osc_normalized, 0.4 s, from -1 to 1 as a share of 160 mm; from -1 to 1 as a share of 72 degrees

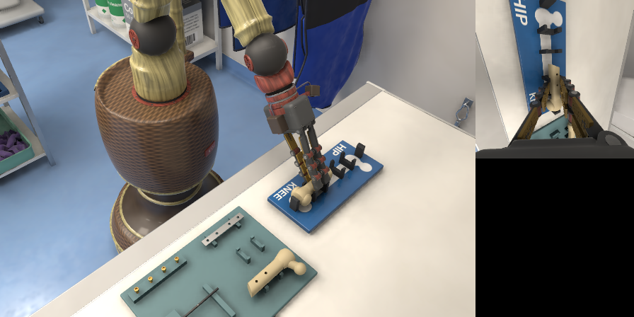R 610 -219 56, 54 -17 -82, 78 -25 57, 24. Base. Camera 757 -825 730, -34 61 -72, 88 48 0

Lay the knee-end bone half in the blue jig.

[0.000, -0.001, -0.003, 0.002, -0.003, 0.000, 0.46, 0.000, 0.000, 0.000]
